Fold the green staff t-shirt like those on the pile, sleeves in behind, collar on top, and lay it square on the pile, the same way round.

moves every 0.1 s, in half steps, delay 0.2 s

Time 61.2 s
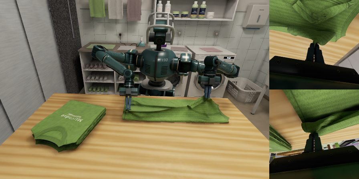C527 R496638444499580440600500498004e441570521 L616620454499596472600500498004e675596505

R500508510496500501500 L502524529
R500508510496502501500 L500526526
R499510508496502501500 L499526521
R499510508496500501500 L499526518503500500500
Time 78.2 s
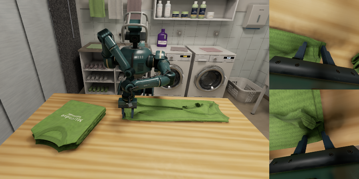C527 R497655501500600500400500502045e454544526 L496654446500600500400500503045e561602484

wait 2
R500502500 L500504500
R500504500 L500506500
R500506500
L500506500
hold
R500506500 L500508500
hold
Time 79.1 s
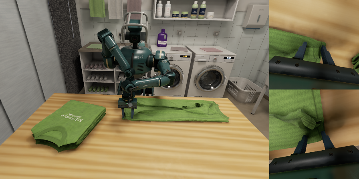C527 R497655501500600499400500502045e454544525 L496655446500600499400500503045e561602484

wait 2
R500506500502500499495 L500508500502500499495
R503506500 L502508499
R504506499500500500490 L504508499500500500490
R506506501
R506506501502500499496 L504508499500500500495
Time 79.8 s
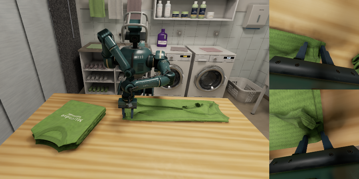C527 R498655501500600500400500502040e454544525 L496655446500600500400500503040e561602484

R506506501502500499500 L507508499
R506506501500500500494 L507508499500500500494
R507506499 L507508499
R507506499502500499494 L504508499502500499495
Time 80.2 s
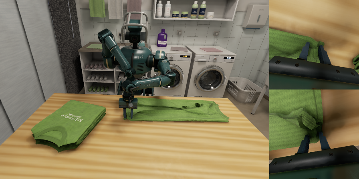C527 R499655501500600499400500503026e454544525 L497655446500600499400500503026e562602484

L507508499
R504508499503500500494 L506508501500500500494
R507506499 L507508499
R506506501500500500492 L504508499501500502492
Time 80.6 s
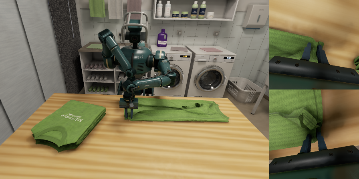C527 R500655500500600499400500503016e455544525 L498655446500600500400500503016e563602484

R506508501500500500493 L507508499502500499492
R506506501 L507508499
R506506501 L506508498500500500500
hold
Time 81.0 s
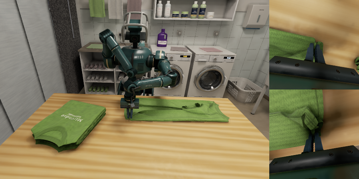C527 R501655500500600499400500503007e456544525 L499655446500600500400500503007e564602484

R503508500
L504510499
hold
L504508499
R501506502
hold
